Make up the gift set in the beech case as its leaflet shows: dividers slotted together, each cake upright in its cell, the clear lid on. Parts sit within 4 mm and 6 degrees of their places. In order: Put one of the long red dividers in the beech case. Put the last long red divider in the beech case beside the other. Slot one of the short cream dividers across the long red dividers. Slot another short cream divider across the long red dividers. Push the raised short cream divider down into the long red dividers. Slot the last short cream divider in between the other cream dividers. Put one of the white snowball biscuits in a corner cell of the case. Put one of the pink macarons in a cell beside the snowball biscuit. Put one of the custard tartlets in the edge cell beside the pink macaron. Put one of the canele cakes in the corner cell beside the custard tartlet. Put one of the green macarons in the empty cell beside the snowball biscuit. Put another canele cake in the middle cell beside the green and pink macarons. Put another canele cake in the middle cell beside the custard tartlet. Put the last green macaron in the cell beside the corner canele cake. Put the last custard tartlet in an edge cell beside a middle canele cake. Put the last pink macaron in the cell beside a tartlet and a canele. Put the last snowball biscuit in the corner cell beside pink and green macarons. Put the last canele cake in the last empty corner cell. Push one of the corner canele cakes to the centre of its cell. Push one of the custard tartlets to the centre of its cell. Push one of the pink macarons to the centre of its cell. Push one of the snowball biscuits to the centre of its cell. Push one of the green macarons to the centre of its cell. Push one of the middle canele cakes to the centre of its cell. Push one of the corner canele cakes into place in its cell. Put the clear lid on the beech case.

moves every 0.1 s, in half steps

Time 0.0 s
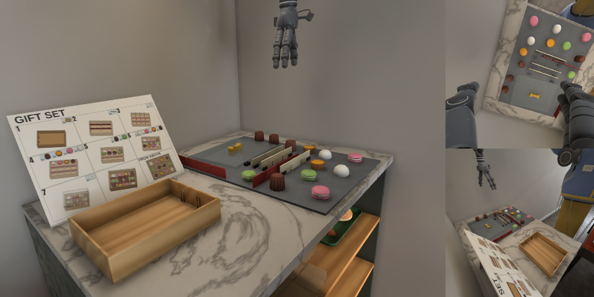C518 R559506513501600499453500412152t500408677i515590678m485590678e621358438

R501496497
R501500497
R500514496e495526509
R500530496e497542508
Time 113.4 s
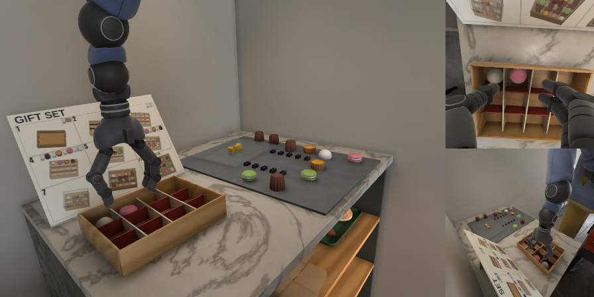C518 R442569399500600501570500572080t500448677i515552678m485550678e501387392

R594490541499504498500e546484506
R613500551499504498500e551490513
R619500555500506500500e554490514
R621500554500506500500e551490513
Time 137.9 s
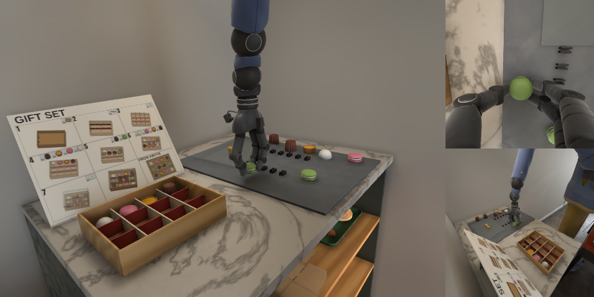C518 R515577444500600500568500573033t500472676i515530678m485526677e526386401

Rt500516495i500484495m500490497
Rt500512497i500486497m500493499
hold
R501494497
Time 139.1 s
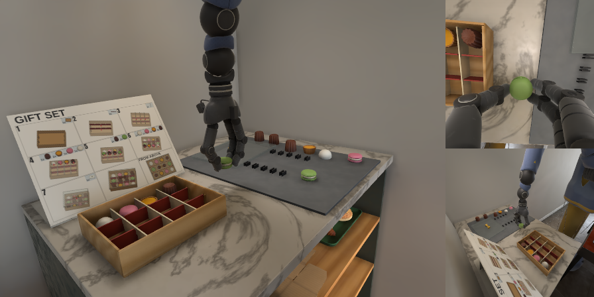C518 R495566425500600501568500573033t500472676i515530678m485525677e521376391

R412498416e458508492
R411498415498500501500e454510494
R412496416t500514496m500492498e455512495
R411496415t500513496m500493498e480522514
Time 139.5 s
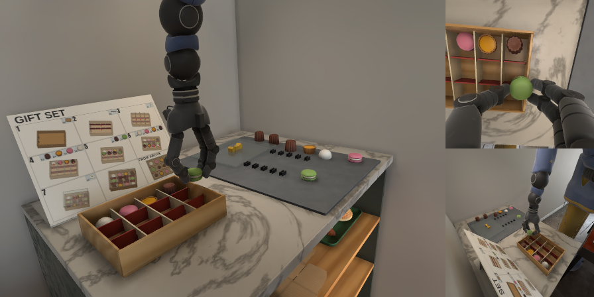C518 R476567408500600500569499573033t500472676i515530678m485525677e512376387

R413498414e495532529
R412496416498502501500
R412496416498502501500
R411500415
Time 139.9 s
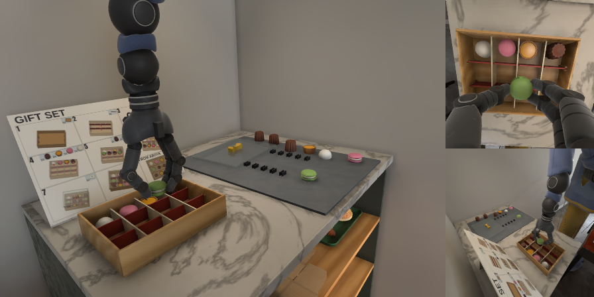C518 R456566391501600500569500572033t500472676i515530678m485525677e507381390

R417506418e435530494
R426512427t500514496i500485496
R447514448
R471512468t500516495i500484495m500491498
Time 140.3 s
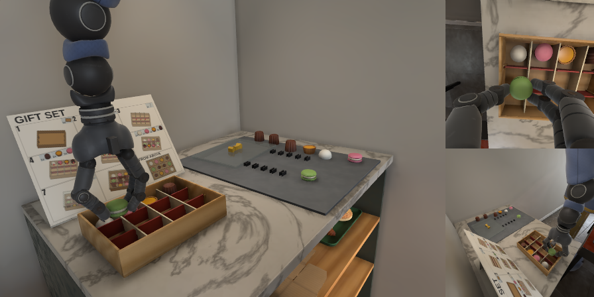C518 R440569376501600500569499572033t500472676i515530678m485525677e494386388

R488504486t500518494i500482494m500490497
Rt500512496i500486496m500494498
R502496499499500503500
hold
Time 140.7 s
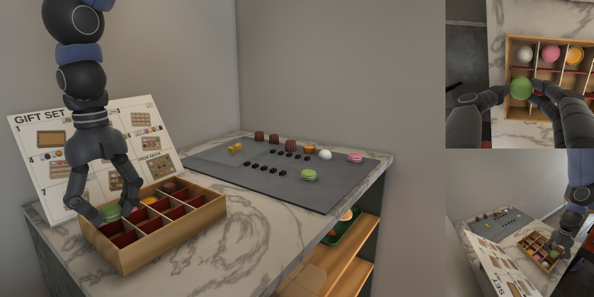C518 R438570375500600500569500572033t500472676i515530678m485525677e493387388

Rt500513496
R505504497
R508510494500502500500
R510512493
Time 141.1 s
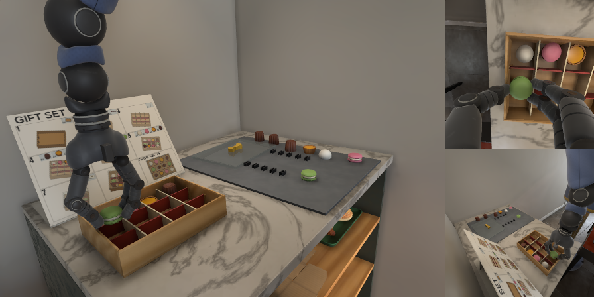C518 R439572374500600499569500572033t500472676i515530678m485525677e492389389

R507512496
R505506497
R505504497502500499500t500514496i500484495m500492498
Rt500516495i500482495m500490498
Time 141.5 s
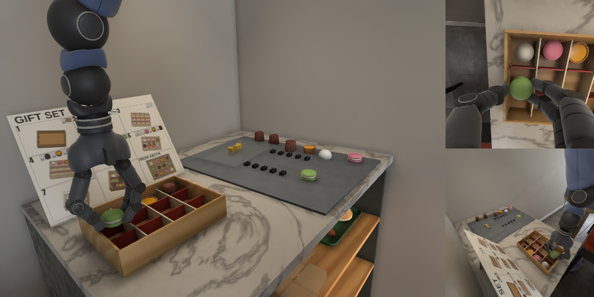C518 R439573374499600499570501572032t500472676i515530678m485525677e492390390

R504504498502500499500t500518494i500481494m500489497
Rt500514496i500485496m500492498
Rt500504499i500495499m500497499
R504502500t500499500i500501500m500501500
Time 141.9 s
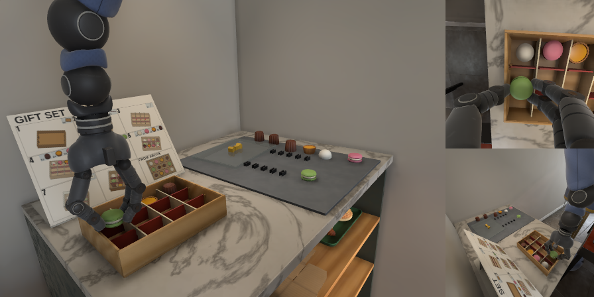C518 R439573374499600499570501571033t500472676i515530678m485525678e493390390

Rt500497500i500502500m500502500
R504500498t500496500i500503500m500503500
Rt500495501i500504500m500504500
R504496498t500485501i500512499m500515500
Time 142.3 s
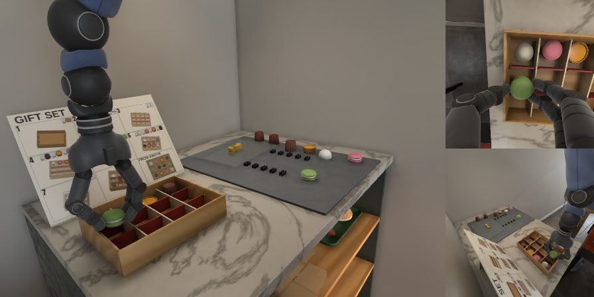C518 R439573374499600499570501571038t500471675i515534679m485529678e492390390

R504484498t500473501i500518499m500521500
R504470498t500474500i500514499m500519500
R510458506t500488500i500508500
R522454518t500499500e546482511
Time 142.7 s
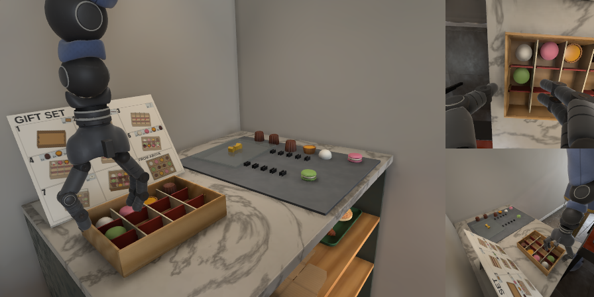C518 R440568374500600500570500572082t500445676i515550678m485549678e496386388

R538468537e564500535
R551490553e559508538
R563502569499502498500e548504525
R574504582t500501500
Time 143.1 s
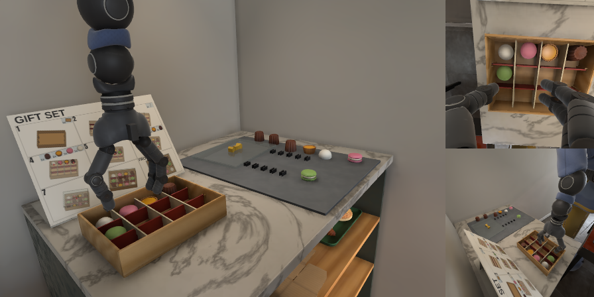C518 R450565385500600499570501571080t500447676i515550678m485550678e509384394

R583502591502502499500
R586500593
R589500594502502499500e542494508
R589502594502504499500e535496507
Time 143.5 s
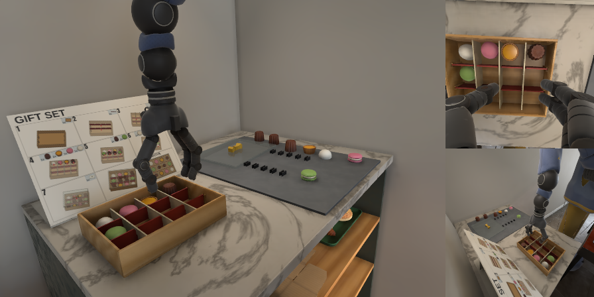C518 R468566405500600499571501570080t500448676i515550678m485550678e521381396

R585502596
R585502594502502499500
R586502593502502499500
R589502594502504499500
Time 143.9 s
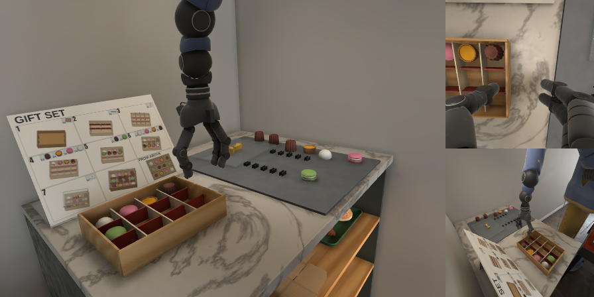C518 R486567425500600500572500569080t500448676i515551678m485550678e530381397

R588502592
R586502592502502499500
R586500593502502499500
R587500595502504499500
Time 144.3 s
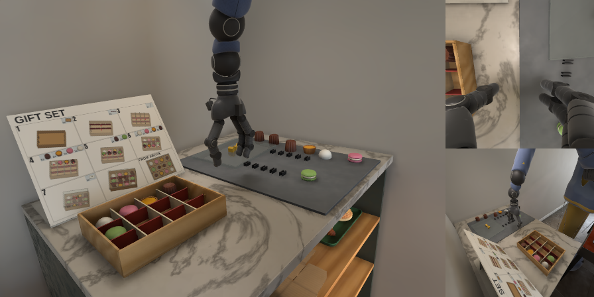C518 R504568445500600500574500567080t500448676i515551678m485550678e536382400

R586502593
R586502593502502499500
R586502593502504499500
R586502593
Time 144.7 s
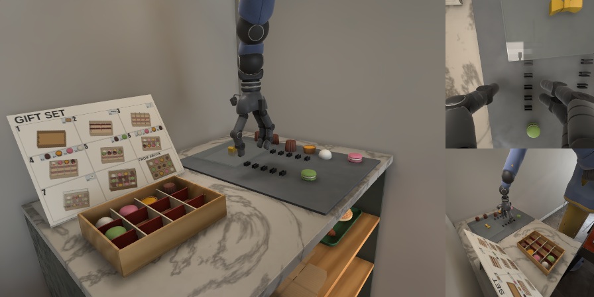C518 R522569466500600500576500566080t500448676i515551678m485550678e540387404

R585500594502502499500
R584502592502502499500
R586502592
R586502592502502499500
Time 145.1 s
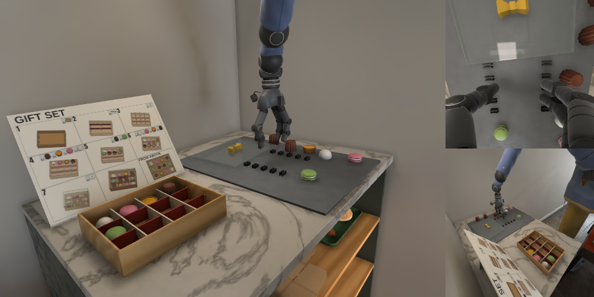C518 R541570486500600499576500565080t500448676i515551678m485550678e545395410

R582500589e530560539
R580502585502502499500
R564500571
R546500548
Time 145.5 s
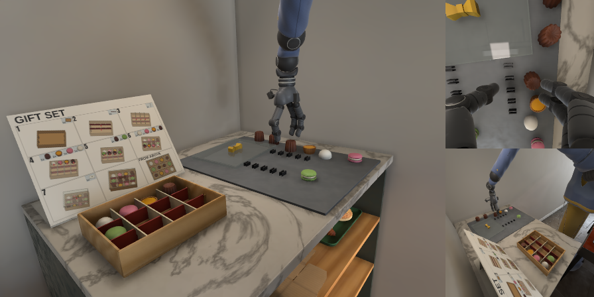C518 R557571504500600499577500564080t500448676i515551678m485550678e551406417

R523496524
R508496507
hold
hold
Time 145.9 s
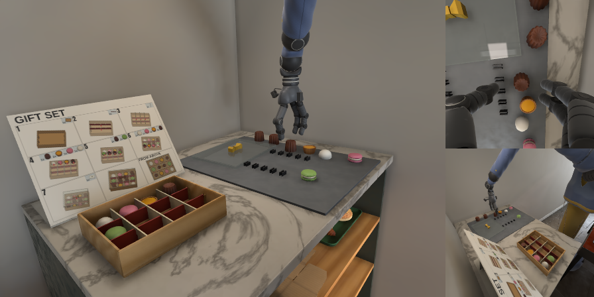C518 R560571508501600500577500564080t500448676i515551678m485550678e552408418

hold
hold
R498498496
hold
hold
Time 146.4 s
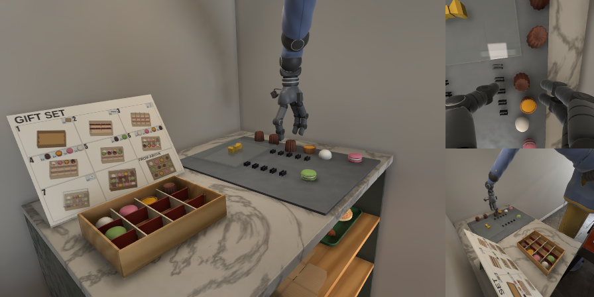C518 R560571508501600500577499564080t500448676i515551678m485550678e552408418

hold
R501508497501508502500t500509500i500492500m500492500
R503520496501516502500t500512500i500488500m500488500
R505530497501520502500t500512500i500488500m500488500
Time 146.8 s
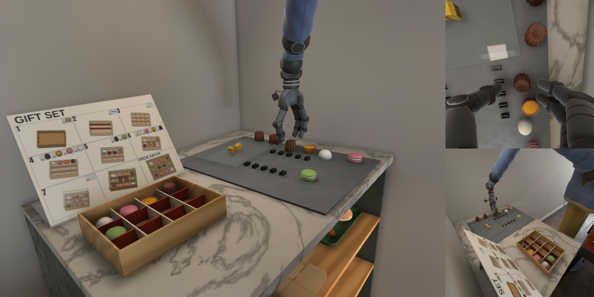C518 R560574507500600500582500558063t500456677i515543678m485542678e554409419

R506534499500518500500t500502500i500499500m500499500
R504534498t500506499i500496499m500496499
R501530497t500503500i500496500m500497500
R500516496502500499500t500505500m500495500
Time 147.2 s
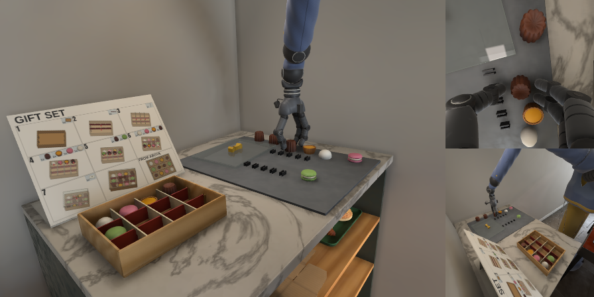C518 R561582508500600500585500553053t500462676i515538678m485538678e555415421

Ri500496500m500496500
Rt500505499i500496499m500496499
Rt500512497i500491498m500491498
Rt500502500i500498500m500499500
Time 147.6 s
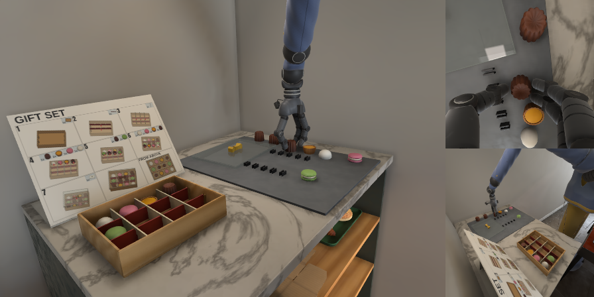C518 R561582507500600500585500553039t500470675i515531677m485531676e555415421

Rt500497501i500501501m500501501
Rt500503502i500496501m500496502
Rt500510501i500489501m500490501
R499496498i500488500m500489500
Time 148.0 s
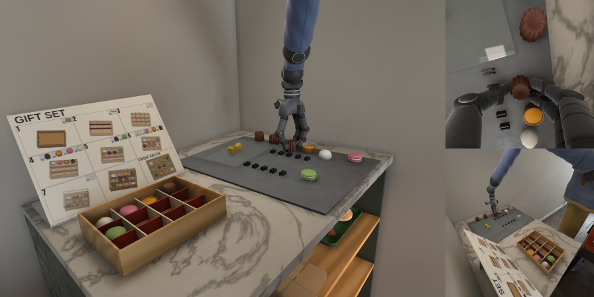C518 R561582507500600500585500553032t500472677i515528679m485527678e555415421

Rt500500499i500499499m500499499
Rt500506497i500494497m500498498
Rt500514494i500489495m500493497
Rt500518493i500486495m500489496
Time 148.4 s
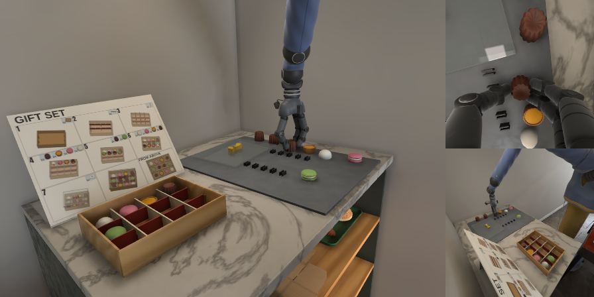C518 R561582507500600500585500553029t500474676i515528678m485524677e555415421

Ri500485495
R501486497t500518494i500483495m500489497
R501468497t500512497i500487497m500493499
R499452498t500511497i500488497m500494499
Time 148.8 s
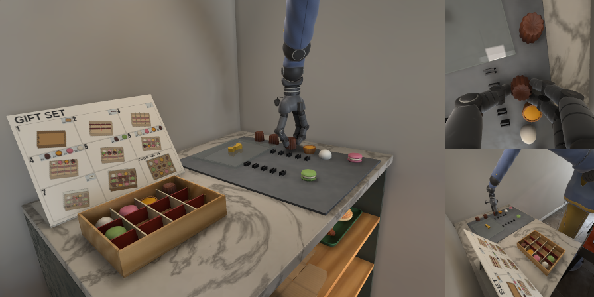C518 R561578508500600501585499553029t500474676i515528678m485524677e555413420

R498448496
R498460496t500512496
hold
hold
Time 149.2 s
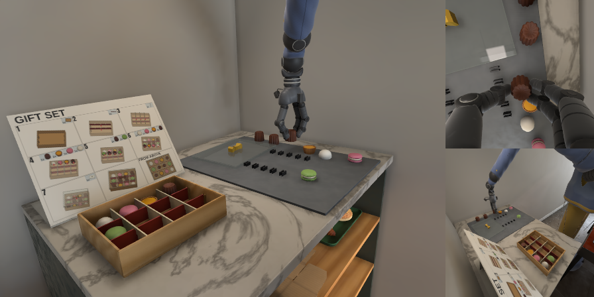C518 R561572507500600501585499553029t500474676i515528678m485524677e554408418

hold
R501496497
hold
R500494496
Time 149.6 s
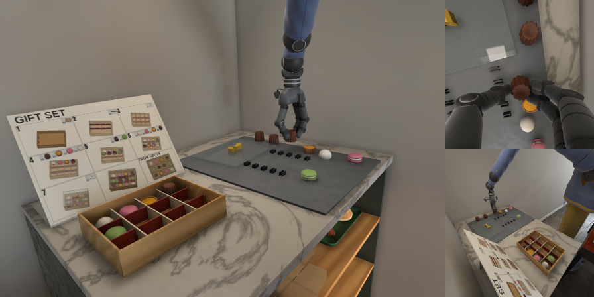C518 R561572508500600500585500553029t500474676i515528678m485524677e555408418

R500494496
R500494496
R501494497
hold
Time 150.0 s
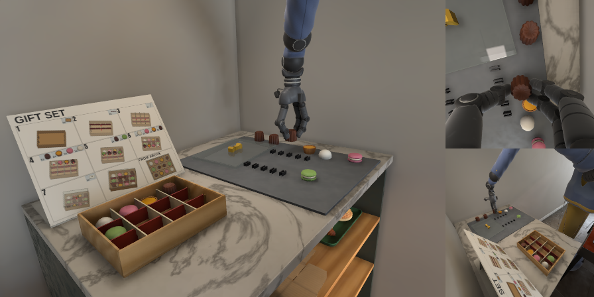C518 R562571507500600500585500553029t500474676i515528678m485524677e555407418

hold
R496482491e505504502
R487468482
R465458461
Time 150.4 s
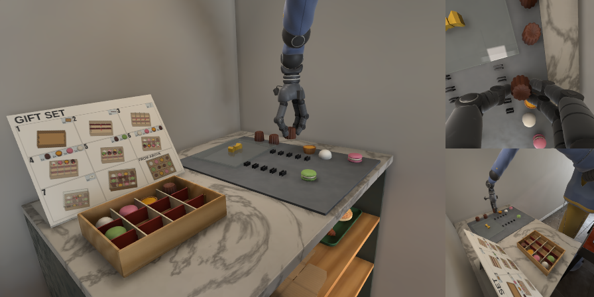C518 R560568505500600501585500553029t500474676i515528678m485524677e555404416

R441462435
R425474417500498500500
R415486406498496501500i500487496m500492497
R413494405498494501500m500493498e472470480
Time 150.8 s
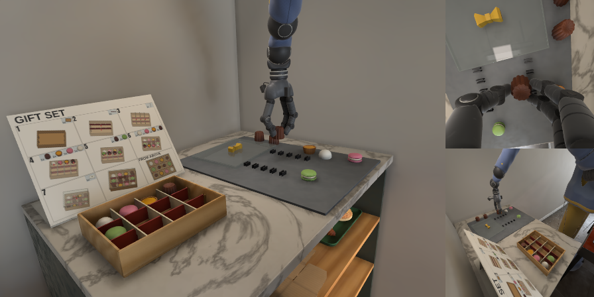C518 R543563488500600501584499554029t500474676i515528678m485523677e549392408

R413498405m500492497e475476481
R415498404498494501500t500515495i500485496m500491497e473480482
R415498404498494501500t500512497i500488497m500493498
R415496404498494501500t500513496i500487496
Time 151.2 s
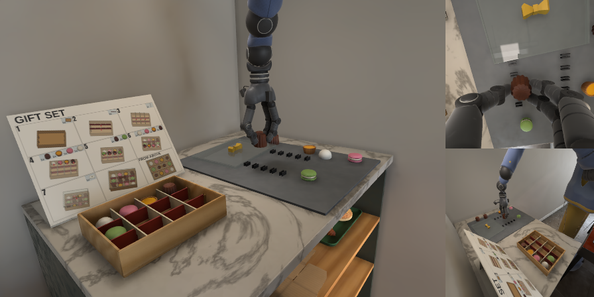C518 R525563468500600501582499557029t500474676i515528678m485523677e544385402

R415496404498494501500t500512496
R415496404498492501500t500514495i500486496m500492497
R415498404498492501500t500512496i500487497m500493498
R415498406498494501500
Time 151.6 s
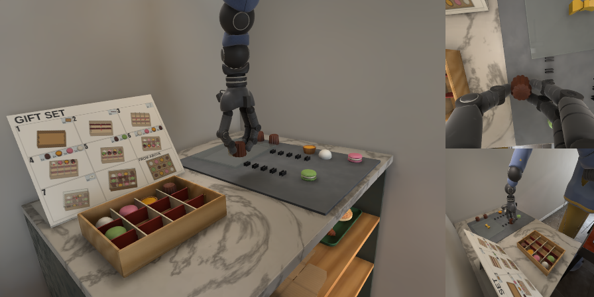C518 R506563448500600501579499562029t500474676i515528678m485523677e537380397

R415496406498494501500
R416496403498492501500
R416498403500492500500
R416498403498494501500
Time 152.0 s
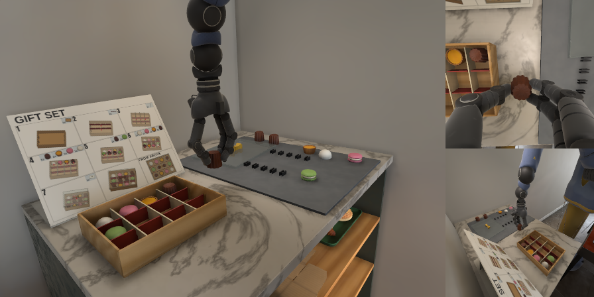C518 R488563428501600501575499566029t500474676i515528678m485523677e530377394

R417498405498494501500
R415496404498494501500
R417498405498494501500
R416498403499494503500
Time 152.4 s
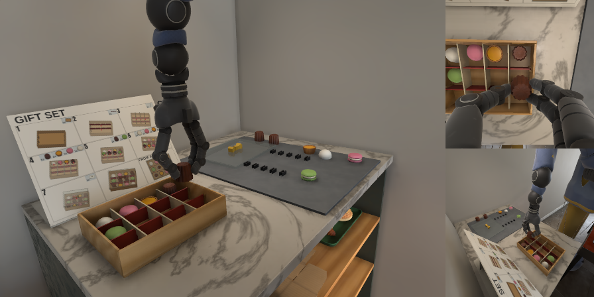C518 R470564408501600500572499569029t500474676i515528678m485523677e522378393

R417498405i500487496
R422502409498496501500
R430510417498496501500
R449516438
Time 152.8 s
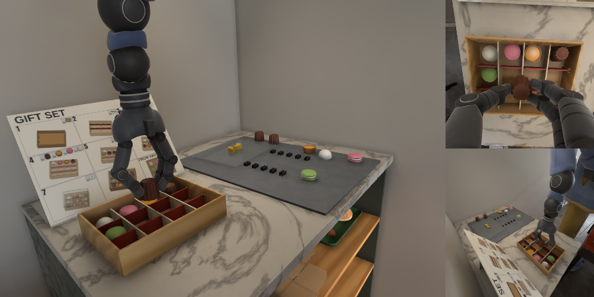C518 R453565390500600500570500571029t500474676i515528678m485523677e511382393

R470514461
R489506483t500513495i500486495m500492497
Rt500511496i500487496m500494498
hold
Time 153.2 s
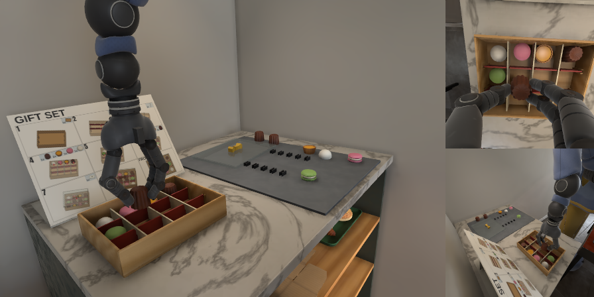C518 R450567387500600500570500571029t500474676i515528678m485523677e507385394

hold
hold
hold
R502498499
R503498501
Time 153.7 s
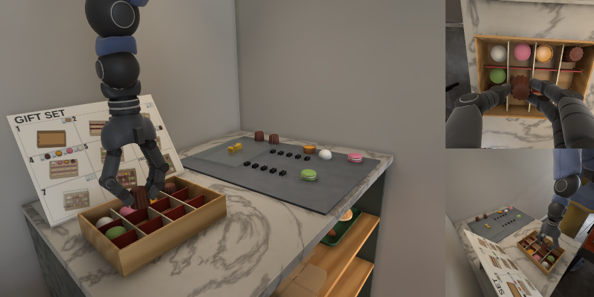C518 R450567387500600500570500571029t500474676i515528678m485523677e507385394

R503498501
hold
hold
R503508496502498499500
R503520496e476522510
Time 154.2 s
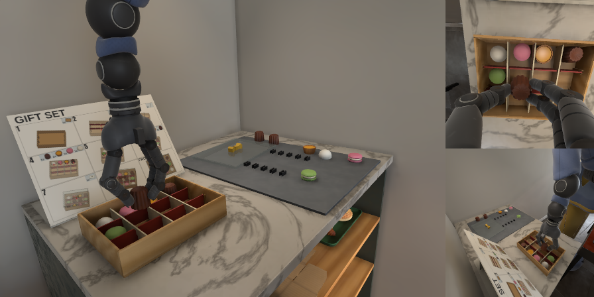C518 R450568387500600500570500571029t500474676i515528678m485523677e506386394

R503530496500498500500e474530515
R504534498
R504532498
R502524499
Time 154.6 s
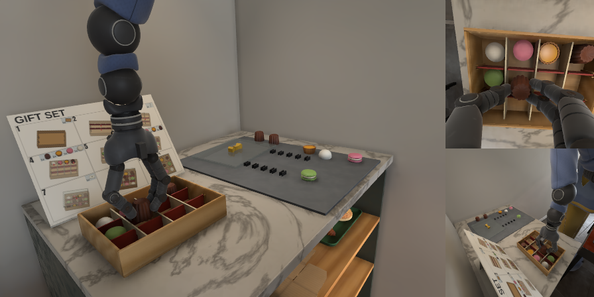C518 R450576387500600500569500572029t500474676i515528678m485523677e502392397

R502510499
hold
Rt500514495i500487496m500493498
hold
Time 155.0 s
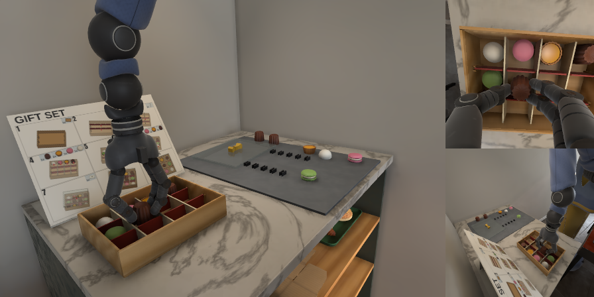C518 R450577387500600500569500572029t500474676i515527678m485523677e501393398

R504498498
R504496496
R508492494t500515495i500486496m500492498
R508490494i500485496
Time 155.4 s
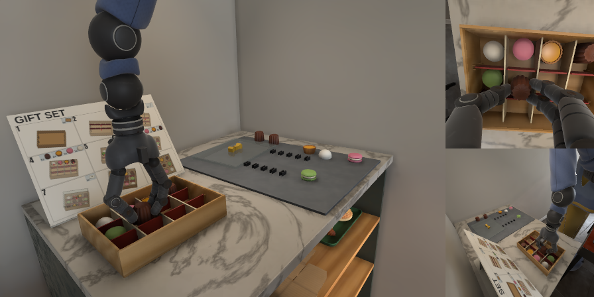C518 R451577386500600500569500572028t500474676i515527678m485523677e502393398

R508490494i500485495m500491497
Rt500511496i500488496m500494498
hold
hold
R502496499t500506498i500494498m500497499
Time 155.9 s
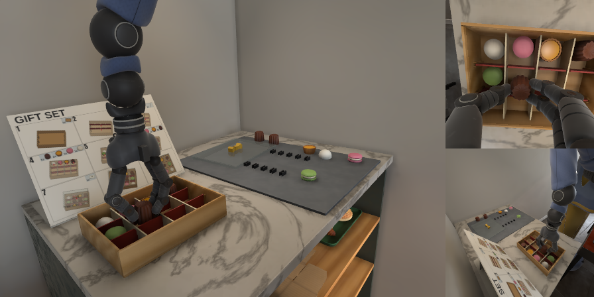C518 R451576386500600500569500572029t500474676i515527678m485523677e502392397

Rt500501500i500500501m500499500
R504494498t500499500i500501500m500502500
R504494498t500498500i500503500m500503500
R504494498t500496500i500503500m500504500
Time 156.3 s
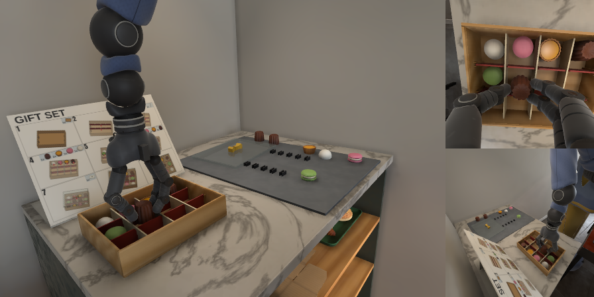C518 R452576386500600500569500572033t500471676i515530678m485525677e503391397

R502492499t500491500i500508500m500510501
R502482499t500484500i500515500m500518501
R504470498t500480500i500519500m500522501
R510458506m500517500
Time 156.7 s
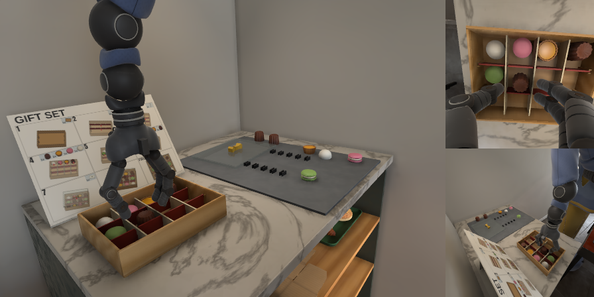C518 R452572386500600500569500572068t500454677i515545678m485544678e504389396

R516454519500502500500t500491500m500510500
R532468547500504500500e533478495
R550486574500506500500i500501500e536490505
R561498592500510500500m500501500e540498514
